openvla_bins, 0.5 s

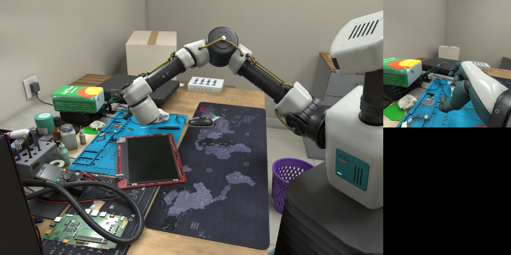R -234 -74 1099, -55 34 76, 24 -81 54, 36, tips 15 12 111, 16 81 112, 6 44 74, -9 40 66, -21 39 59. Camera 560, 3 -88 -47

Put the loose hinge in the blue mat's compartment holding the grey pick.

128 128 128 128 128 128 96 128 128 128 128 128 128 128 128 128 128 128 128 128 128 128
